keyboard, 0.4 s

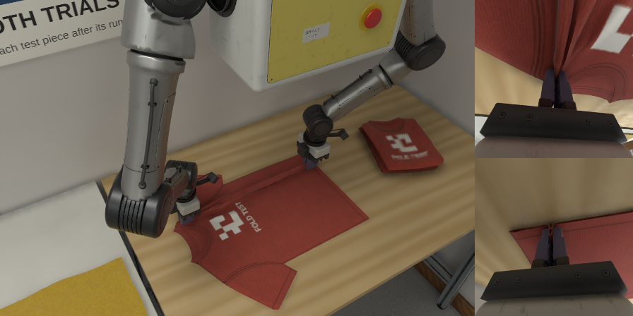R 232 979 984, -1 100 1, 50 1 -87, 4. L -140 979 769, 0 100 1, 50 1 -87, 5. Base. Camera 998, 0 70 72, 100 0 0

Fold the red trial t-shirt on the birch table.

R> r30 w2 i2 j1 x4 L> a1 r30 w1 i2 j1 x5
